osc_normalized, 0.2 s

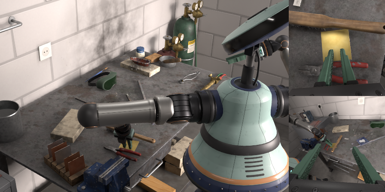R 389 -91 398, 17 91 -38, 90 -30 -32, 80. L 354 354 16, 40 -19 -90, -45 -89 -1, 16. Camera -1057 577 1107, 85 -18 -50, -18 -98 3

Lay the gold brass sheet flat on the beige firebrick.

[0.000, 0.000, 0.000, 0.000, 0.000, 0.000, -1.00, -0.025, -0.061, 0.000, 0.000, 0.000, 0.000, 0.59]
